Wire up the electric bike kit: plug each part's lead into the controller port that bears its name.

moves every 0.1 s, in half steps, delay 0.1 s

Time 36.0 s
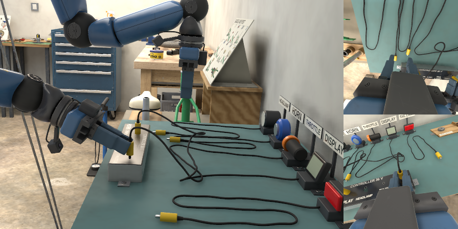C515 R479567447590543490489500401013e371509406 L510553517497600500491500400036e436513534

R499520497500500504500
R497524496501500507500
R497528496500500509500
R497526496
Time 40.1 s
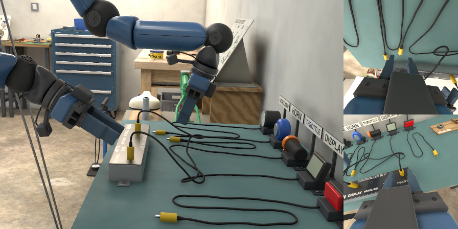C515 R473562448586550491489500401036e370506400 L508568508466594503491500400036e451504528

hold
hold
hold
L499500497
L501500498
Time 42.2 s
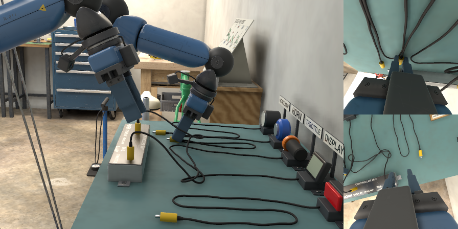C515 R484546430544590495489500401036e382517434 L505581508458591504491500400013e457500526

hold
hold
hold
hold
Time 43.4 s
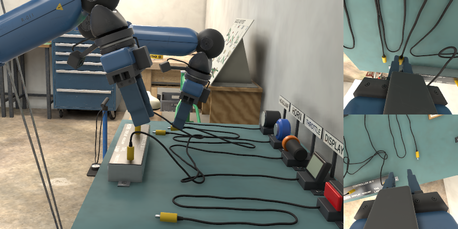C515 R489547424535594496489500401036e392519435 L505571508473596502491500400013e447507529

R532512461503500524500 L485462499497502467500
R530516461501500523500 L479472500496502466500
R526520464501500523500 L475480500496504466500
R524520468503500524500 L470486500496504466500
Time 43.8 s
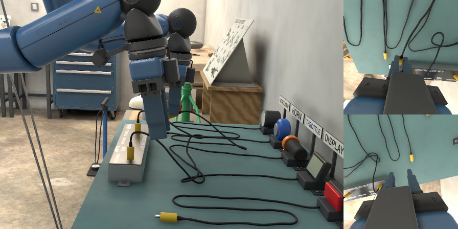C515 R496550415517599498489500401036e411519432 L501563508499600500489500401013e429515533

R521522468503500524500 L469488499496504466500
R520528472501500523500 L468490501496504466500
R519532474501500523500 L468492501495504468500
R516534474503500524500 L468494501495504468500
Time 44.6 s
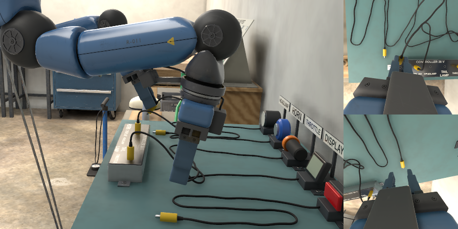C515 R504565404479598502490500401036e438512424 L487559508549587492483500402013e390518548

R504518493501500512500 L470494500493504467500
R502510496 L475496500493502467500
L478498499493502467500
L484502500493502467500
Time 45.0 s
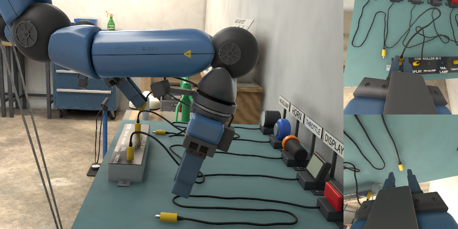C515 R504568402471596503489500401036e444509422 L481558508569571486481500402013e376513560

R500498500500500500500 L488504501493502467500
L494506499494502474500
R500500500 L499508497496502482500
L501504498498500492500
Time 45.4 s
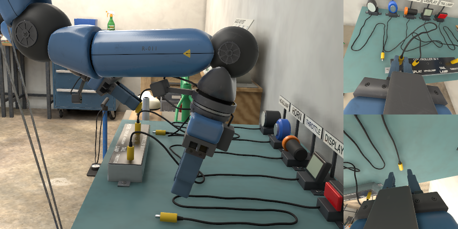C515 R504568402471596503489500401036e444509422 L479559508582555482479500402013e371509569

hold
L500500500
hold
L502502501499500497500
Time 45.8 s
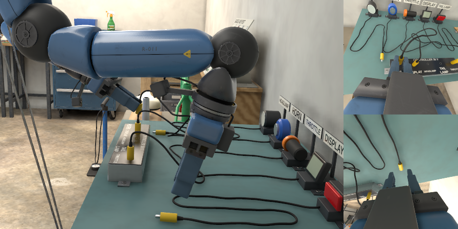C515 R504568402471596503489500401036e444509422 L479560507583552482479500402013e372509569

L504512502498498487500
L503524499498498478500
L499524497497502485500
L498520499
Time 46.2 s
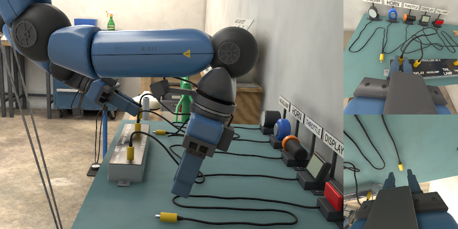C515 R504568402471596503489500401036e444509422 L479563507588543481479500402013e373510570

L500516500500500500500
L500512500
L499514502
L499516502501500503500
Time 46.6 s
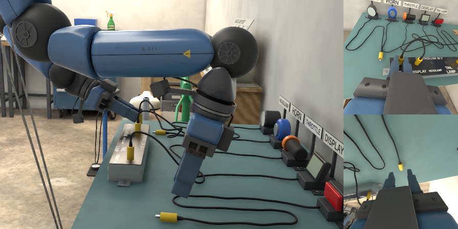C515 R504568402471596503489500401036e444509422 L479567507589542481479500402013e374510569

L499520502502500505500
L498526504502500508500
L498530504
L497530505502498508500
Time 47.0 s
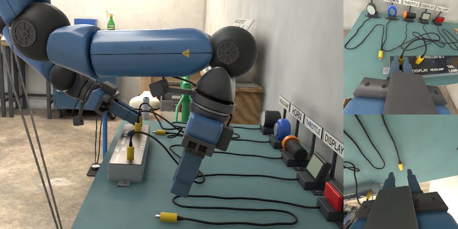C515 R504568402472596503489500401036e444509422 L479569507588543481479500402013e375510569

L495530504
L494530506503500511500
L494532506
hold
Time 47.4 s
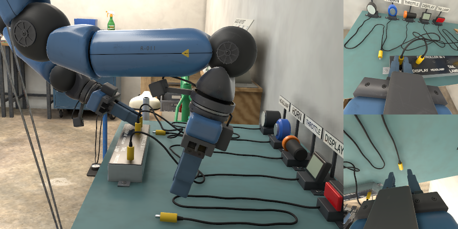C515 R504568402472596503489500401036e444509422 L479569507589542481479500402013e375511568

hold
L496518503503500506500
L497508501501500503500
L498502499500500500500
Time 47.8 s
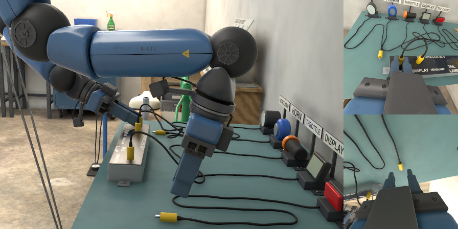C515 R504568402472596503489500401036e444509422 L479569507589542481479500402013e375511568

L500498500
L500496500500500500500
hold
hold
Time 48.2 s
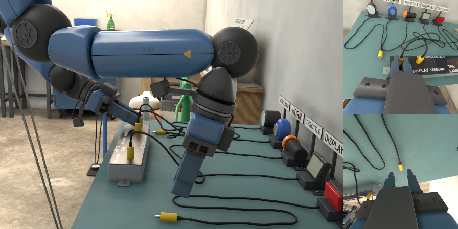C515 R504568402471596503489500401036e444509422 L479569507589542481479500402013e375511569

L500500500500500500500
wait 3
R490512502500500509492 L500500500500500500523
R480524503502500517500
R481534501502498517500
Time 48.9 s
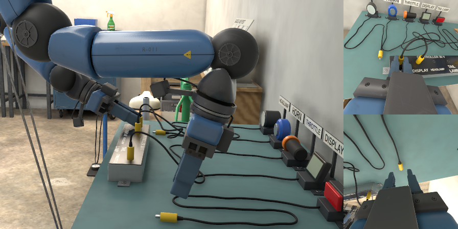C515 R503569402469595503489500401036e445509422 L479569507589542481479500402013e375511569

R488540501501498514500
R493542501500500509500
R497540501500500504500 L497498501
R500528500 L487486502501500503500
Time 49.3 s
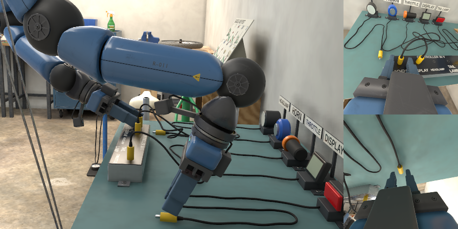C515 R500578402458591504490500400028e450506421 L479569507589542481479500402036e375511569

R500512500500500500472 L478472504501500507500
L474464506502500510500
L478466507502500513500
L487480502
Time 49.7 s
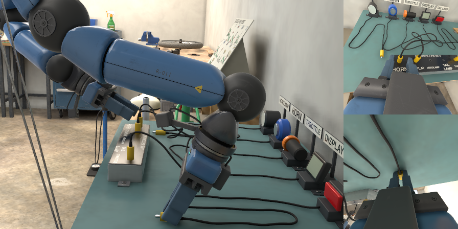C515 R500582402457590504490500400013e452504420 L475564508587547481479500402036e373508573

hold
hold
hold
R502476501500500491500 L494482503502500508500
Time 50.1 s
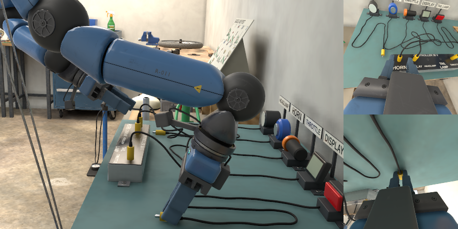C515 R500582402458590504490500400013e452504420 L474561508585550482479500402036e372507575

R504452502499500481500 L486462506505500516500
R500436509496500473500 L483450507504498522500
R499426515497500467500 L488444505506498526500
R497424519498498465500 L501454507507498529500
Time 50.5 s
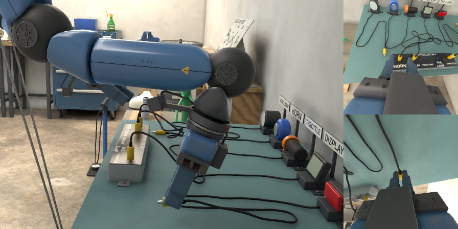C515 R501575403467594503490500400013e442510423 L472556509580557483479500402036e370506575

R495428522497496467500 L515468510506496528500
R492440532497496467500 L526480511506494528500
R489450542497496467500 L532488512506494528500
R483460552497494467500 L537492515506494528500
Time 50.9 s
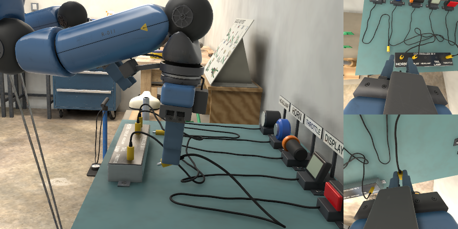C515 R500557409496600500492500400013e427516428 L474546512564576489483500402036e371511564

R479470561500494466500 L541498517505492530500
R475478568500494466500 L542504518505490530500
R472484574500494466500 L543506516504490527500
R469490579500492466500 L542510515504492527500
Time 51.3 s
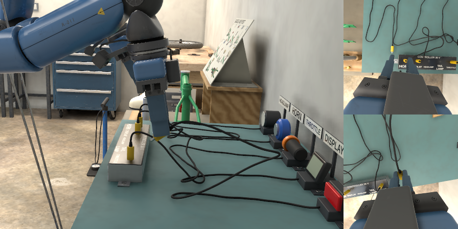C515 R495550421522598499496500400013e408519433 L483546515546588494488500401036e386517549

R467494580500492466500 L537514515503494529500
R467496580502492467500 L534520513503494529500
R469498579503492465500 L530526512503494529500
R470504577503492465500 L527530510503494529500
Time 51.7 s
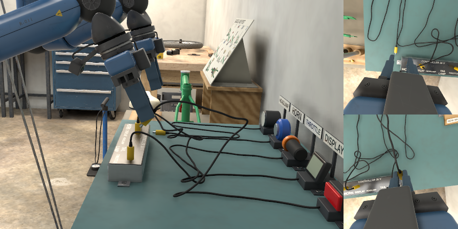C515 R488548439546589501502500400013e384517432 L491549519526596498493500400036e404519541

R471508571503492465500 L522532510503496529500
R476514562503494465500 L518536509502498530500
R480522555503494465500 L516542508500498530500
R487536541503496465500 L513546509501498528500
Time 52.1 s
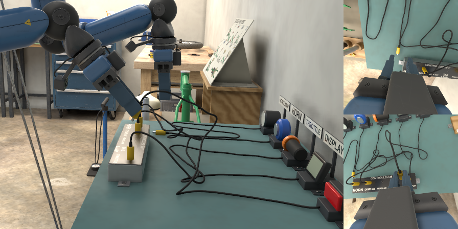C515 R482549453565575504507500400013e370511418 L496556521507600500496500400036e419518538

R491544529504496468500 L510546507501498528500
R495540518504496475500 L506536506502498522500
R498532508503498481500 L503524504501500514500
R498518504 L499512502501500507500
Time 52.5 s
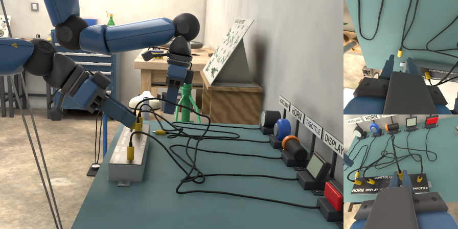C515 R480558462583555509510500401013e371509406 L499567522483599501498500400036e430515537

L498504499499500502500
L498500499
hold
hold
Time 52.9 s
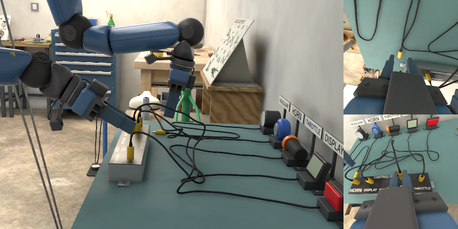C515 R479560462585552509510500401013e372509405 L499568523480598500498500400036e432515536

hold
hold
hold
hold
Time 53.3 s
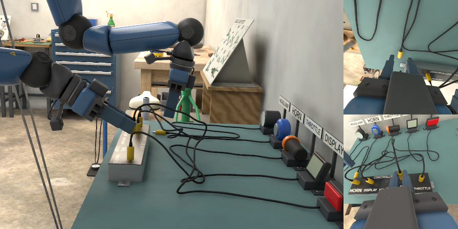C515 R479560462585552509510500401013e372509406 L499568523480598500498500400036e432515536

hold
R501514498500500487500
R503526499501500478500
R502526501501500485500
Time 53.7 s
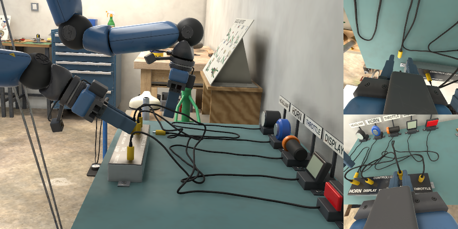C515 R480560462586550509510500401013e372509405 L499568523480598500498500400036e432515536

R500520500
R498514499
R498512499
R498514499499500502500
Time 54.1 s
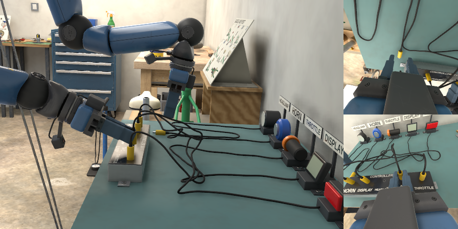C515 R480566462590542509510500401013e374510405 L499568522480598500498500400036e432515536

R498516499
R499520497500500504500
R497524496498500508500
R497526496498500508500
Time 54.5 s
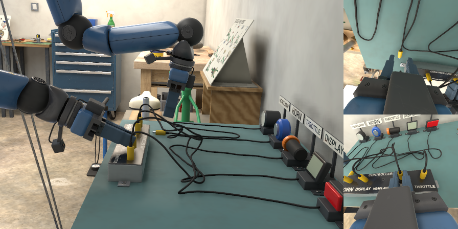C515 R480569462590543509510500401013e375510406 L499568523480598500498500400036e432515536

R496526495
R497528494498500508500
R497530494499500511500
hold
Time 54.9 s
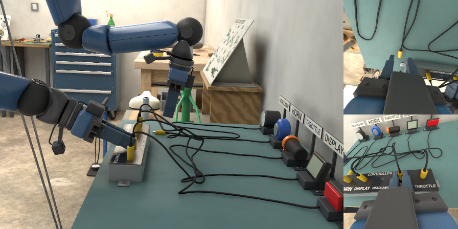C515 R480570462590542509510500401013e375510407 L498568523480598500498500400036e432515536

hold
R497518496499500506500
R498508499499500502500
R500502500
